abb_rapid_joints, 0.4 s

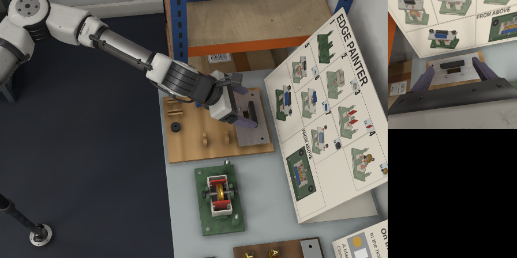R joints -61 99 97 100 -62 -47 127, 910 99 79, 73 -2 -69, -2 -100 0, 92. Torso joints 590. Base. Camera 685 -466 1017, 8 49 -87, 99 -17 -1
MoveAbsJ [-60.7,98.6,97.0,99.6,-61.6,-47.3,126.9], vmax, fine, tool0;
g_MoveTo 91.6;
Set_torso [589.6];
Set_base [0.0,0.0,0.0];

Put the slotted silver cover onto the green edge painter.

MoveAbsJ [-61.2,97.9,97.6,99.1,-61.4,-45.2,129.1], vmax, fine, tool0;
Set_base [-0.1,0.0,0.0];
